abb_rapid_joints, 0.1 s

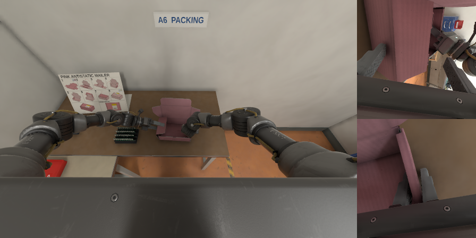R joints 54 6 -105 68 -46 -53 -33, 528 -87 823, 47 -14 -87, -13 -99 9, 16. L joints 54 35 -102 71 -13 31 -63, 507 130 903, 5 -85 -52, -22 -52 83, 100. Torso joints 937. Base. Head 0 58. Camera 114 1 1619, 53 0 -85, 0 -100 0
T_ROB_R: MoveAbsJ [54.3,6.4,-105.2,68.1,-46.5,-53.4,-32.6], vmax, fine, tool0;
T_ROB_R: g_MoveTo 15.7;
T_ROB_L: MoveAbsJ [54.2,35.0,-102.4,70.7,-13.1,30.9,-63.2], vmax, fine, tool0;
T_ROB_L: g_MoveTo 99.6;
Set_torso [937.5];
Set_base [0.0,0.0,0.0];
Set_head [0.1,57.9];

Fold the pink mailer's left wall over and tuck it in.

T_ROB_R: MoveAbsJ [53.6,5.1,-108.2,65.2,-42.2,-55.4,-33.5], vmax, fine, tool0;
T_ROB_R: g_MoveTo 12.3;
T_ROB_L: MoveAbsJ [53.9,34.5,-102.5,69.7,-13.2,29.6,-63.0], vmax, fine, tool0;
T_ROB_L: g_MoveTo 59.6;
Set_torso [936.5];
